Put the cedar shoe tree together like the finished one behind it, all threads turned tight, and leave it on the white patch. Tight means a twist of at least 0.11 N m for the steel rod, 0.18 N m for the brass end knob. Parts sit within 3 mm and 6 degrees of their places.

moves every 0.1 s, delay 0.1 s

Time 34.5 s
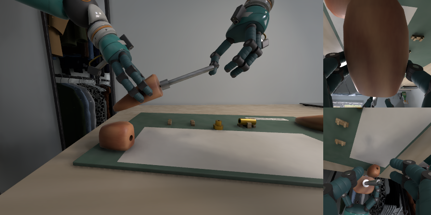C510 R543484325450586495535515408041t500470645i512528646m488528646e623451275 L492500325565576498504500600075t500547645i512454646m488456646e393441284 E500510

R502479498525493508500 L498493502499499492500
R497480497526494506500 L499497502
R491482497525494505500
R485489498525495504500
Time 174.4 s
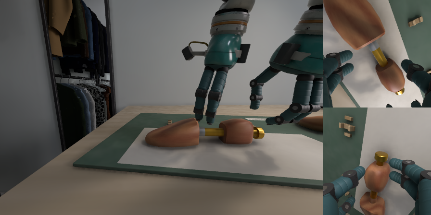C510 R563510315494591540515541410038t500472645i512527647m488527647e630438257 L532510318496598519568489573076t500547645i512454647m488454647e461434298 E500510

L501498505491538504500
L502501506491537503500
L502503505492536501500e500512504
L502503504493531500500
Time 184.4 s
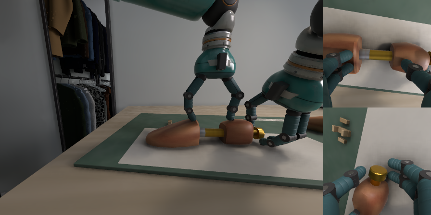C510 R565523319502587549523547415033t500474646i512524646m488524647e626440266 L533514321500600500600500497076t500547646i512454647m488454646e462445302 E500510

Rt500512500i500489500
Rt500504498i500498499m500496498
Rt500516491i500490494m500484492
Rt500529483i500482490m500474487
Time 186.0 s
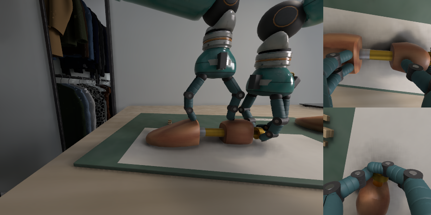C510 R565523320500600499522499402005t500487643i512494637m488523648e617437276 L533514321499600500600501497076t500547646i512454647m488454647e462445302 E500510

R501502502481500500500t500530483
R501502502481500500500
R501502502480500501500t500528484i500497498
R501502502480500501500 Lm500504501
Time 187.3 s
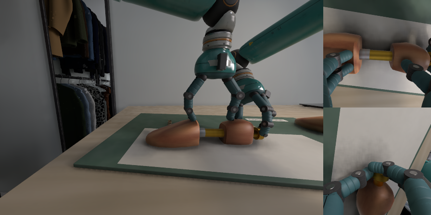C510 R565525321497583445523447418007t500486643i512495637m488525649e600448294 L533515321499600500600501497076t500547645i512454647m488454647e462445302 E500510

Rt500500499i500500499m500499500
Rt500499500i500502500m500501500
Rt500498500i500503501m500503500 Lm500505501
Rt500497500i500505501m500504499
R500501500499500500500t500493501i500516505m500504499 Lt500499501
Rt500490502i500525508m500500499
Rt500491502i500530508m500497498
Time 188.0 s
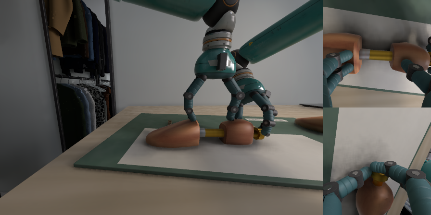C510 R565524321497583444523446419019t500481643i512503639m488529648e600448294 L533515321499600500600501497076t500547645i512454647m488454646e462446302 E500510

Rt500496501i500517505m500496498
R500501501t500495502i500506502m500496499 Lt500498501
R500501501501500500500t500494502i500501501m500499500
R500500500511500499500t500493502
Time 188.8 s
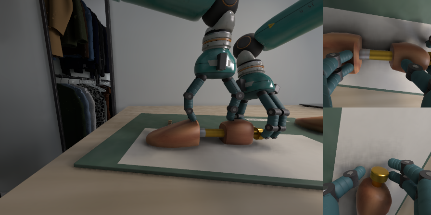C510 R565524320500598479522480404037t500471646i512525646m488525647e613437280 L533515321500600500600500497076t500547646i512454647m488454646e461446302 E500510

R499499494535500499500t500504499
R500501495533500499500
R500501496531500499500
R499500498526500500500
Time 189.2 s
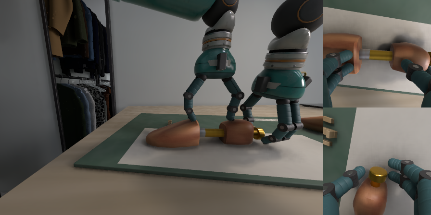C510 R565524319502595532521530407035t500473646i512525646m488525647e623437268 L533515321499600500600501497076t500547646i512454647m488454646e462446302 E500510

R499500500515500500500
hold
hold
hold
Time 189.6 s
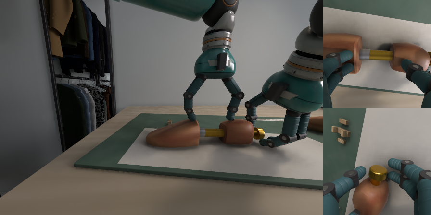C510 R564523319503587549522547415034t500474645i512525646m488525647e625439267 L533515321499600500600501497076t500547646i512454647m488454646e462445302 E500510

Rt500506500i500494500m500494500
R501501501t500512500i500488500m500487500
Rt500512500
Rt500508497i500495498m500493497
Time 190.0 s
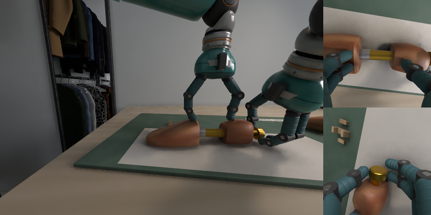C510 R565523319503587549522547415021t500480646i512516647m488521648e625439267 L533515321499600500600501497076t500547646i512454647m488454646e462445302 E500510

R501501502499500500500t500521488i500487493m500482491
Rt500533479i500479488m500471485
Rt500530482i500482491m500472487
R500501499499500500500t500531480i500487493m500466483 Lt500498500m500505502
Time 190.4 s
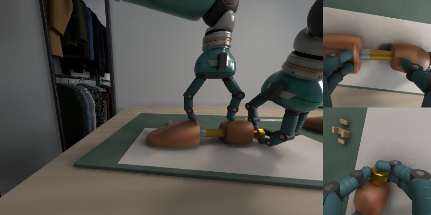C510 R565523319503588548522547414009t500485643i512499637m488523647e625439267 L533515321499600500600501497076t500547645i512454647m488454646e462445302 E500510

R501501499496500500500t500530481i500495498m500464482
R501501500492500501500t500533480i500496499m500460480
R501500500488500501500t500532481i500495499
R501500501486500500500e493491505
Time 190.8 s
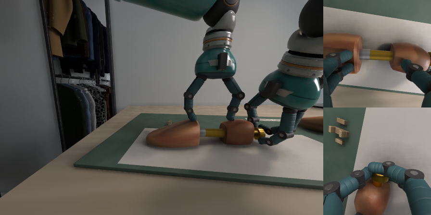C510 R565523319502592539522538410005t500487642i512495636m488523647e624438268 L533515321499600500600501497076t500547645i512454647m488454647e462445302 E500510

R501501501484500500500
R501501501483500501500t500529483
R501501500483500501500t500529482i500495497m500457477
R501501500483500500500t500528483
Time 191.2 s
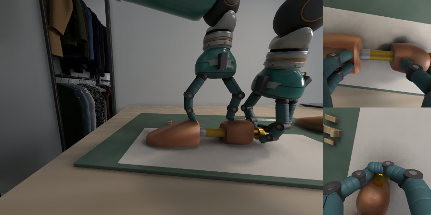C510 R565523320501598517521517404004t500488642i512494637m488524648e620435272 L533514321498600500600502497075t500546645i512454647m488454647e462445302 E500510

R501501501483500500500t500528485i500496498m500457478 Lt500500501
R501501501483500501500
R501501501483500501500t500527485e487500514 Lm500504501
R501501501483500501500t500525486i500497498
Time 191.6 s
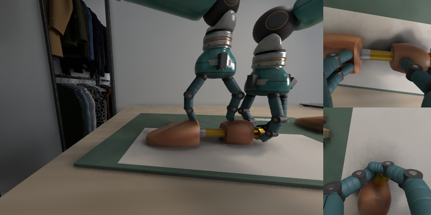C510 R565524320499600494521494402004t500488642i512495637m488525649e615436278 L533514321499600500600501497075t500546646i512454647m488454647e462445302 E500510

R501501500485500500500t500524487i500498499m500458478
R501501500488500500500t500523488
Rt500522489i500499499m500459479
hold
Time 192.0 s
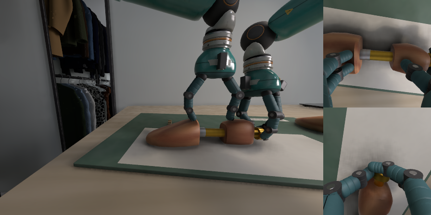C510 R565524320499598479521480404005t500488642i512495637m488525649e611437282 L533514321499600500600501497075t500546646i512454647m488454647e462445302 E500510

Rt500521490i500499500
Rm500460479 Lt500501500
R500501501500500500500
hold
Lm500503501
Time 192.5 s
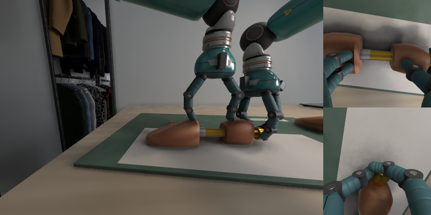C510 R565524321499598480521481404005t500488642i512495638m488525649e611437282 L533514321499600500600501497076t500547645i512454647m488454646e462445302 E500510

hold
Rt500518492m500464484
R501500500498500500500t500507497i500499500m500484495
R501500499497500500500t500499500i500501500m500501500
Rt500498500i500502500m500502500
R501501499498501500500t500498500i500504501m500503500
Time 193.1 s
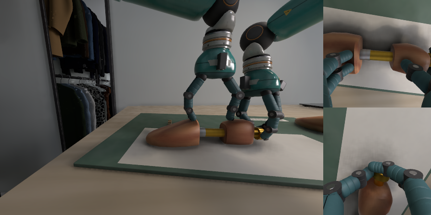C510 R565524320499598479522479405007t500486643i512495637m488526649e611437282 L533514321499600500600501497076t500547645i512454647m488454646e462445302 E500510

Rt500497500i500505501m500504499
R500502500t500492501i500517505m500503498
Rt500489502i500520507m500498498
Rt500489503i500520507m500496499 Lt500502501
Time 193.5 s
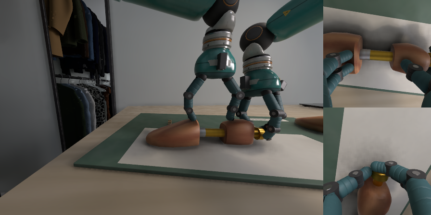C510 R565524320499597478521478405019t500481643i512505640m488529648e610437283 L533514321499600500600501497076t500547645i512454647m488454646e462445302 E500510

Rt500496501i500514504m500496499 Lm500502502
Ri500508502m500497499
Rt500499500i500508501m500501499 L499512501
R501499501501500500500t500495500i500509501m500504500 L499507501t500502500
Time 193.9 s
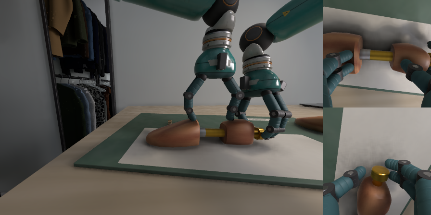C510 R565524320499597478521478405032t500474645i512522646m488525647e610437283 L533514321499600500600501497075t500547646i512454647m488454647e462445302 E500510

R500497501502500500500 L499500500
R500493501504500500500 L496487501
R500489500506499500500m500502500 L492472501t500500499
R500483498508500500500 L487463501t500499500m500499499
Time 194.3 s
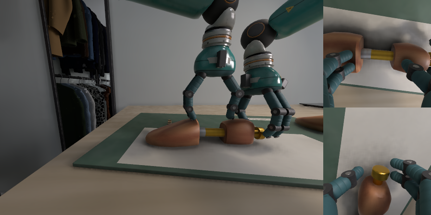C510 R565521320499598482521483404043t500469645i512529646m488529647e612435280 L532510321499600500600501497076t500548646i512454647m488456648e459442301 E500510

R500478498508500500500 L482464501m500498499
R502478499505500500500 L478468502
R503479500502500499500 L477472503
R509474499502500499500 L479479503m500499499
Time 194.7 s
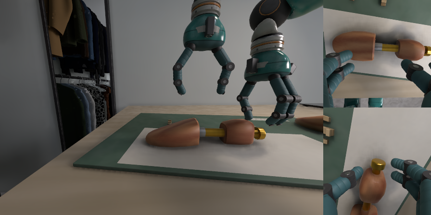C510 R565513320499600491521492403044t500469645i512530646m488530647e616432274 L524495322499600500600501497076t500547646i512454647m488454647e451435300 E500510

R517466497502500500500e512491479 L484485502
R525464495502500500500e517496475 L492493500
R530467495502500500500e520504475
R527476496502500500500e517507480
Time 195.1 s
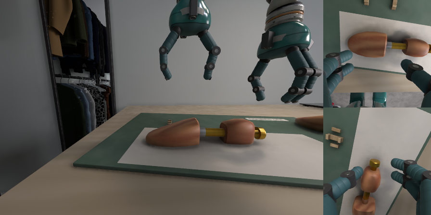C510 R573498318499600495521495402044t500469645i512530646m488530647e623431264 L518490322499600500600501497076t500547646i512454647m488454646e447433300 E500510

R520485497 L500501501
R511492498500500499500
R504497500
hold
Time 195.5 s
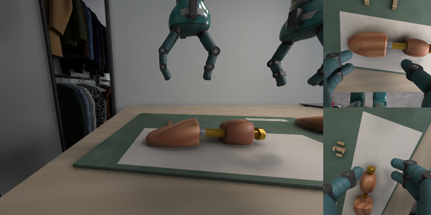C510 R581492316499600496521496402044t500469645i512530646m488530647e626433260 L518490323499600500600501497076t500547646i512454647m488454646e447433300 E500510

hold
L500501500501500500500
hold
L500500500
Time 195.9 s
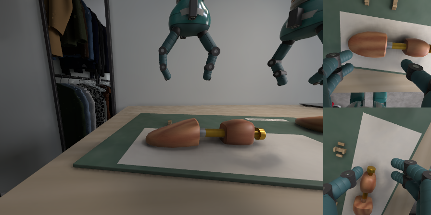C510 R581492317500600496521496402044t500469645i512530646m488530647e626433260 L518490323499600500600501497076t500547646i512454647m488454646e447433300 E500510

R499500499
hold
hold
hold
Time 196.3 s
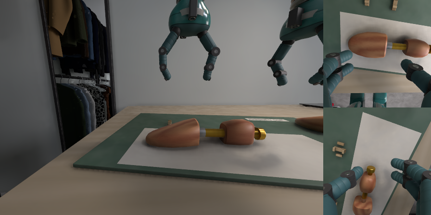C510 R580492316500600496521496402044t500469645i512530646m488530647e626433260 L518490323499600501600501497076t500547646i512454647m488454646e447433300 E500510

hold
hold
hold
hold
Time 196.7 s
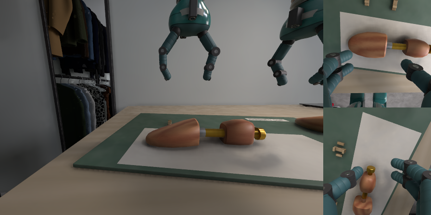C510 R580492316500600496521496402044t500469645i512530646m488530647e626433260 L518490323499600501600501497076t500547646i512454647m488454646e447433300 E500510

hold
hold
hold
hold
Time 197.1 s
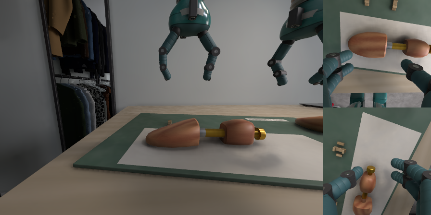C510 R580492316500600496521496402044t500469645i512530646m488530647e626433260 L518490323499600501600501497076t500547646i512454647m488454646e447433300 E500510

done
